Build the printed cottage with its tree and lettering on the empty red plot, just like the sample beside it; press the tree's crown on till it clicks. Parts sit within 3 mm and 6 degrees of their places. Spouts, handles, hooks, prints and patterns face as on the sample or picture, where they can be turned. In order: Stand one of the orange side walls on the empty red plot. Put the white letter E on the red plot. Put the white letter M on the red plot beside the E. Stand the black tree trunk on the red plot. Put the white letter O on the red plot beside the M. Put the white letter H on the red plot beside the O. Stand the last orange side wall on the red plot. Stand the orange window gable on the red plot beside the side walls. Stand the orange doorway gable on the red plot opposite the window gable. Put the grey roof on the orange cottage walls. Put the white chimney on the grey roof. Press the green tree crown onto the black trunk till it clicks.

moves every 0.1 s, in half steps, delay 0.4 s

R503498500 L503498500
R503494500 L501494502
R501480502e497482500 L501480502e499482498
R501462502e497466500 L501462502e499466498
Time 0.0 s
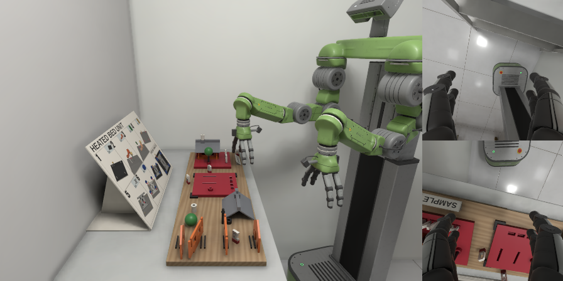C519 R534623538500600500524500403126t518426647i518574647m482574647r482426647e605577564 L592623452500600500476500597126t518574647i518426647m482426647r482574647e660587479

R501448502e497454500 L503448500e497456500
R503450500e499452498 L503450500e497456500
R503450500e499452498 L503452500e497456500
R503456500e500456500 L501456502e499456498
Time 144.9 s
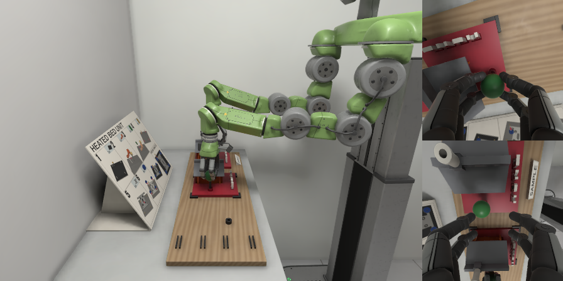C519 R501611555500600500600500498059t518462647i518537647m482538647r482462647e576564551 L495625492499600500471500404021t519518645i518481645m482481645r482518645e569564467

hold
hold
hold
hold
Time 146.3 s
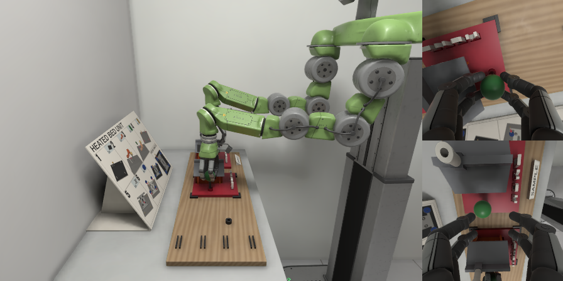C519 R500611555500600500600500498059t518462647i518537647m482538647r482462647e576564551 L495626491500600500471500404025t519520645i518479645m482479645r482520645e569564467

Lt499509501i500492501m500491501r500509501
Li500492502r500509501
Li500494501
hold
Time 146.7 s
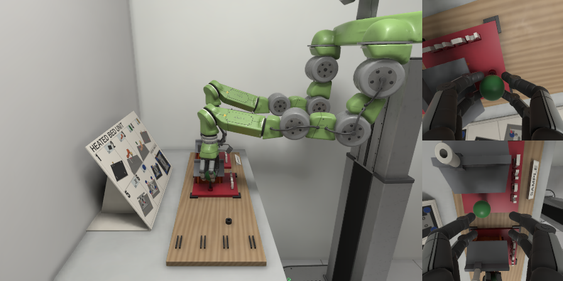C519 R500611555500600500600500498059t518462647i518537647m482538647r482462647e576564551 L496626491500600500471500404030t519522645i518477645m482477645r482522645e569564467

L503498498t500501500
Lm500499500
hold
L502496499
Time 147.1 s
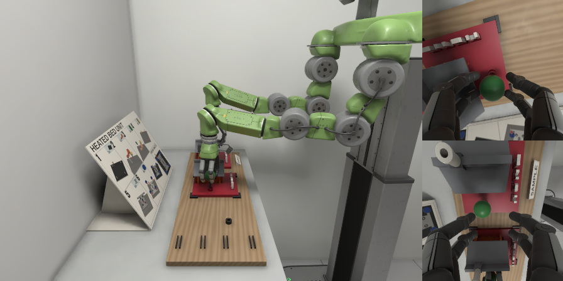C519 R500611555500600500600500498059t518462647i518537647m482538647r482462647e576564551 L496626491500600500471500404046t518531646i518469646m482469646r482531646e569564467

L502482499
L503464498t500503500i500497500m500497500r500503500
L507450487t500506500i500494500m500494500r500506500
L510442470i500494500r500506500
L517448439
L521460416
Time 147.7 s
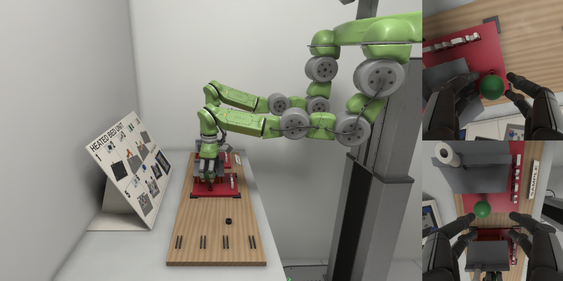C519 R500611555500600500600500498059t518462647i518537647m482538647r482462647e576564551 L496625491500600500472500404047t518532646i518468646m482468646r482532646e569563467

L524476409e522506460
L521490419e519510465
L516506442e512512476
L510514467e506510488
